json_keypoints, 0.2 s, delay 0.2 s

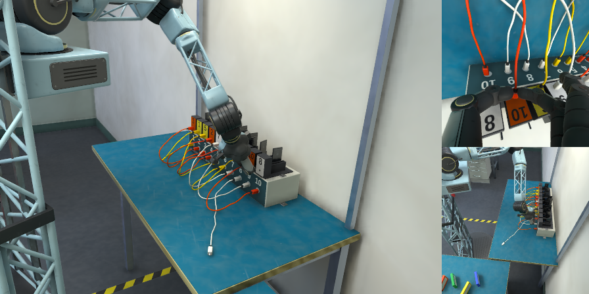R 666 -195 934, 57 10 -81, 28 91 30, 6, tips 0 -16 158, 30 96 176, 0 14 160, -30 96 176. Camera -370 -868 1493, 74 56 -37, 61 -79 4
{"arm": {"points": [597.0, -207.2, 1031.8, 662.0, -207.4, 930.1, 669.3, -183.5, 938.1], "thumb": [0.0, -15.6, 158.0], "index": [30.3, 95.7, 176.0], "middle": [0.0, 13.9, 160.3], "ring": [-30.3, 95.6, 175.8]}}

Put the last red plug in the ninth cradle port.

{"arm": {"points": [610.3, -211.2, 1030.9, 676.8, -206.3, 930.6, 681.6, -187.9, 936.7], "thumb": [0.0, -0.6, 148.0], "index": [30.3, 95.6, 175.5], "middle": [0.0, -10.1, 145.3], "ring": [-30.3, 95.2, 175.6]}}
